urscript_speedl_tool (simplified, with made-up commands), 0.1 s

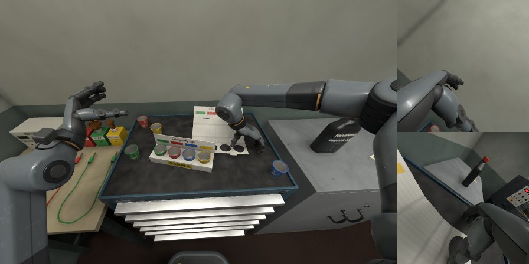R 206 445 385, -1 100 -4, 100 0 -8, 88, tips 17 -5 124, 28 99 125, 6 99 125, -17 99 121. L -258 199 349, 63 7 78, 71 36 -60, 96, tips 17 13 122, 29 -106 123, 6 -107 125, -18 -107 121. Camera 464, 0 69 73, 100 0 0

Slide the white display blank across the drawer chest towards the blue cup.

right: speedl(in_tool([-0.001, 0.010, 0.000, 0.00, 0.00, 0.00]), a=5)
right: rq_move(21)
right: set_thumb([0.000, 0.000, 0.000])
right: set_index([0.000, 0.000, 0.000])
right: set_middle([0.000, 0.000, 0.000])
right: set_ring([0.000, 0.000, 0.000])
left: speedl(in_tool([0.000, 0.000, 0.000, 0.00, 0.00, 0.00]), a=5)
left: rq_move(0)
left: set_thumb([0.000, 0.000, 0.000])
left: set_index([0.000, 0.000, 0.000])
left: set_middle([0.000, 0.000, 0.000])
left: set_ring([0.000, 0.000, 0.000])
